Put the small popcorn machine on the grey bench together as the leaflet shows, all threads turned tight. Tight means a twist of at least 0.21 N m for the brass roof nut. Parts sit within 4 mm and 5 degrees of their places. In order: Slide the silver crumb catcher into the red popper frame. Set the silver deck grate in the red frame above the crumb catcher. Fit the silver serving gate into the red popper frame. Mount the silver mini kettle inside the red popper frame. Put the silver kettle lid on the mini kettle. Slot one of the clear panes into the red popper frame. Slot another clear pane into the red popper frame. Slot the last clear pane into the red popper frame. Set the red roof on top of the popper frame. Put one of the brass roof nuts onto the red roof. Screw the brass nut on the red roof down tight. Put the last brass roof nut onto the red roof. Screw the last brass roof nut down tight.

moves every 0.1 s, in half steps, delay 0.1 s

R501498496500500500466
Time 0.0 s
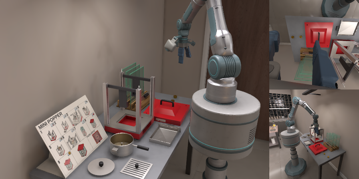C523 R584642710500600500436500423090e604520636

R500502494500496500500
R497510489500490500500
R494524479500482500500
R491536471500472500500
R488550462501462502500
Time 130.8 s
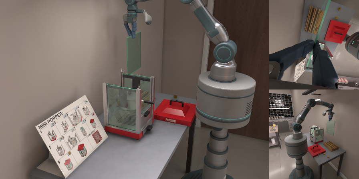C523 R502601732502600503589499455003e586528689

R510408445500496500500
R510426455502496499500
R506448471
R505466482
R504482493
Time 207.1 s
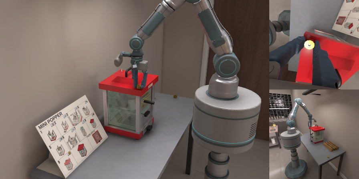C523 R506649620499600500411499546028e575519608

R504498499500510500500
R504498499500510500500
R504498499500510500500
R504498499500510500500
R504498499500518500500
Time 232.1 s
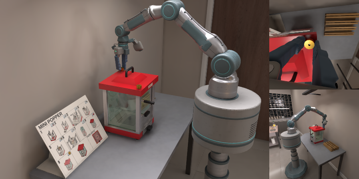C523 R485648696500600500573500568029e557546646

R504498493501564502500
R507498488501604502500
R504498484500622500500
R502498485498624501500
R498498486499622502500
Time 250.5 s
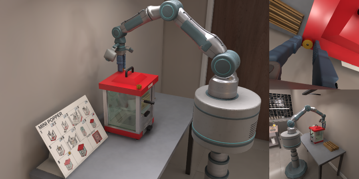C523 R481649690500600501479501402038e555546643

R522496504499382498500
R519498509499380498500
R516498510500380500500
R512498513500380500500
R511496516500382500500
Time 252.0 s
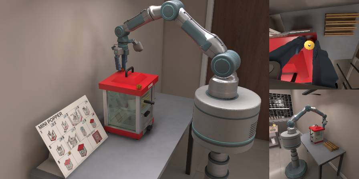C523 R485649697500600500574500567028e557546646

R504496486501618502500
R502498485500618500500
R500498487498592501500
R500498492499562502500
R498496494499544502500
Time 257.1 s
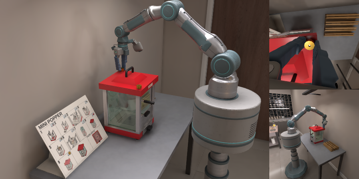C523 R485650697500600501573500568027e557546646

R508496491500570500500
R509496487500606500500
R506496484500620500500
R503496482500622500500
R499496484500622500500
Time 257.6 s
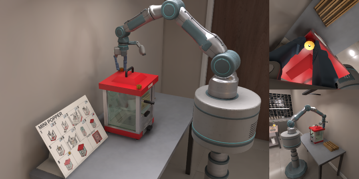C523 R486650694500600501600500497027e558545645

R495496485501622502500
R492496486501622502500
R490496488499620502500
R487496491499620502500
R486496494501622502500
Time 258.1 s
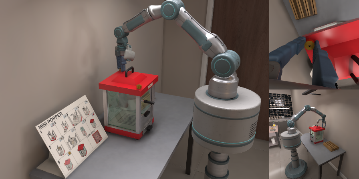C523 R484650691500600501541500409027e557545644

R485496498501622502500
R486496502501622502500
R487496504501622504500
R488496508503618503500
R490496509502610501500
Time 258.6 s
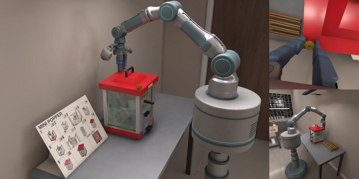C523 R480650691500600500436500423027e555547644

R494496508502584501500
R497496505502544501500
hold
hold
R500496500502498501511
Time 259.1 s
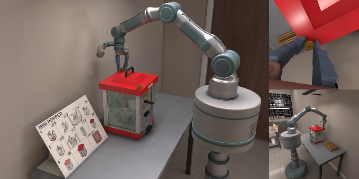C523 R479650693500600500407500463027e554549645

hold
hold
hold
R504498499500494500500
R504498493500458500500
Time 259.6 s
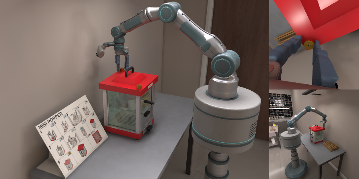C523 R479650693499600501408500462038e554549645

R504498486500414500500
R509496483500388500500
R517496487500382500500
R519498492500384500500
R520498496500384500500
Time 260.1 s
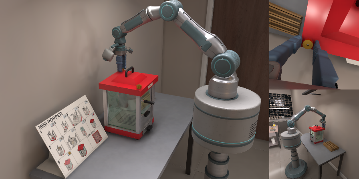C523 R481650690499600501467500406038e555546643

R521498500499384498500
R522496504499384498500
R519498507499384498500
R517498509500384500500
R510498514500384500500
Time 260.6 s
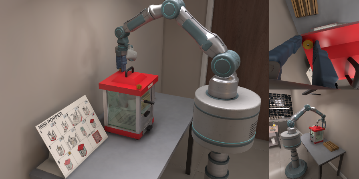C523 R485650691500600500566500425038e558544643

R503496516500388500462
R500496513502426499500
R502498506502472499500
hold
R502498499500506500500
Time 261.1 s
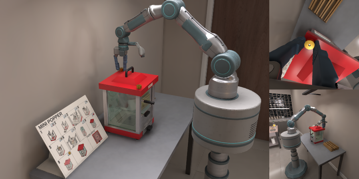C523 R486650693500600501598500481028e558544645

R501498496500546500500
R497498490500590500500
R497498489501596502500
R497498490501580502500
R496498493501570502500
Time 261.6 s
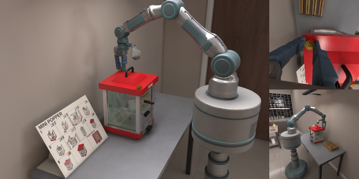C523 R485650692500600500573500431027e557545644

R496498493501566502500
R496498495501554502500
R499498496501540502500
R499498498501532502500
R499498498501530502500
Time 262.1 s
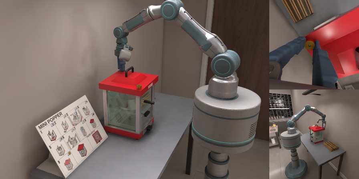C523 R484650691500600500531500405027e557545644

R499498498502528501500
R499498498502528501500
R499498498501530502500
R499498498501530502500
R499498498501522502500
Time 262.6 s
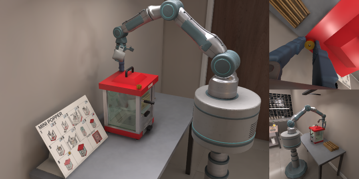C523 R483650691500600500505500400027e556545644

R504498499500500500500
hold
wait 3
R504496499500500500500
R501496498500506500500
R501496498500514500500
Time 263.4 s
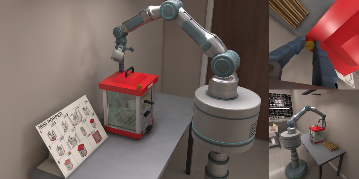C523 R483650691500600500502500400027e556546644

R501496498501516502500
R501496498501512502500
R501496498500508500500
hold
hold
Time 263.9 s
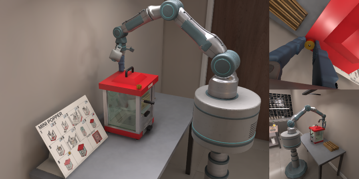C523 R482650691500600500492500400027e556546644

R501496498502510499500
R501496498502516499500
R501496498500516500500
R501496498500512500500
hold
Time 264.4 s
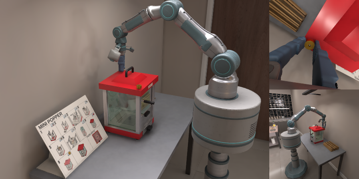C523 R482650691500600500485500401027e556546644

hold
R501496498500502500511
hold
hold
R502496499
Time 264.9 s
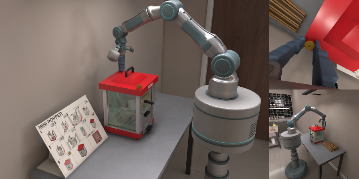C523 R482650691500600500483500401036e556546644

hold
hold
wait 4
R501486498501502502500
R501474496501502502525
R505454494
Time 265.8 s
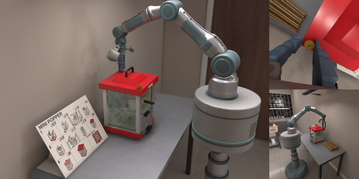C523 R482649691500600500482500402038e556546643

R508442493
R519424488
R532418480
R551422470
R567434459
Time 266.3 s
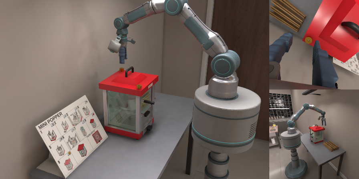C523 R485633688499600501481500402063e562537639

R577450452
R579466449
R572476455
R558480464
R541486475
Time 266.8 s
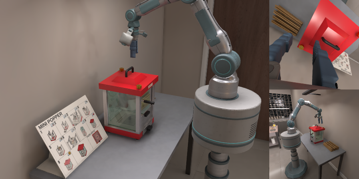C523 R503621676498600501481501402063e579521628

R526492484
R514496492
hold
hold
hold
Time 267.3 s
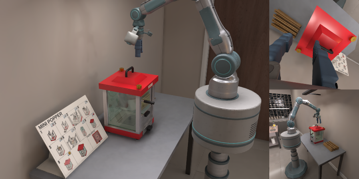C523 R509620672499600501481500402063e584518625

hold
hold
hold
hold
hold
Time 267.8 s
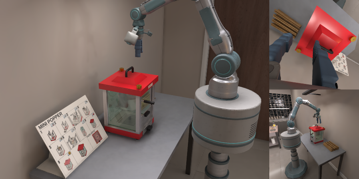C523 R509620672499600500481500402063e584518625

hold
hold
hold
hold
hold
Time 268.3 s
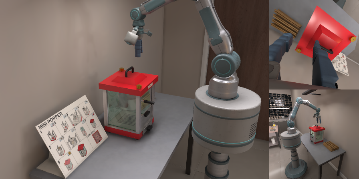C523 R509620672499600500481500402063e584518625

done
